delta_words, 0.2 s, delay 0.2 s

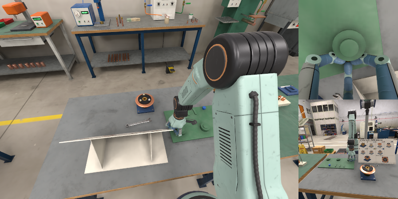R 156 681 384, 0 100 1, -68 0 -74, 7, tips 0 -15 133, 11 8 133, -5 3 132. Base. Camera 1551, 0 73 69, 100 0 0

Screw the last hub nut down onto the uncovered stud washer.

R left 10 up 1 away 12 cw 6 close 7t500504498i496495497m502498499 B500500500
